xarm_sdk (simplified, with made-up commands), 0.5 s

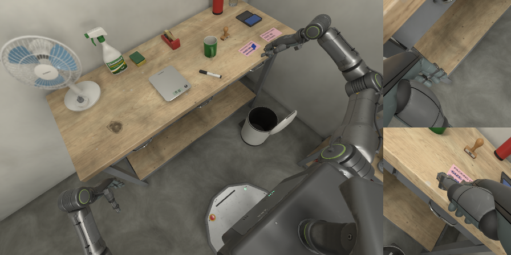R 597 -624 916, -8 -3 -100, 99 13 -8, 0, tips 76 114 95, 27 96 125, 5 100 133, -15 93 126, -37 82 109. L 539 462 785, -45 1 -89, -84 32 43, 114, tips 18 13 147, 25 -124 148, 5 -125 149, -15 -125 145, -33 -123 122. Camera 240 163 1645, 39 -20 -90, -60 -80 -8
right.set_servo_cartesian([597.5, -624.3, 915.8, -175.4, 1.4, 97.5])
right.set_gripper_position(0)
right.move_thumb(76.4, 113.7, 95.2)
right.move_index(27.4, 95.5, 124.7)
right.move_middle(5.3, 100.2, 132.7)
right.move_ring(-15.3, 93.2, 126.1)
right.move_little(-37.4, 81.6, 108.7)
left.set_servo_cartesian([538.8, 461.6, 785.5, 154.0, -7.9, -106.9])
left.set_gripper_position(850)
left.move_thumb(17.9, 12.6, 147.0)
left.move_index(25.1, -124.1, 148.4)
left.move_middle(4.7, -124.5, 149.1)
left.move_ring(-14.9, -125.3, 144.7)
left.move_little(-33.4, -123.0, 122.4)

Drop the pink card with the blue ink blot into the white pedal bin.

right.set_servo_cartesian([671.5, -604.5, 948.4, -192.5, 1.2, 81.6])
right.move_thumb(76.8, 113.8, 94.4)
right.move_index(27.4, 95.3, 124.4)
right.move_middle(5.3, 100.1, 132.7)
right.move_ring(-15.6, 93.6, 125.8)
right.move_little(-37.4, 81.5, 108.6)
left.set_servo_cartesian([538.8, 461.4, 785.6, 154.0, -7.9, -106.9])
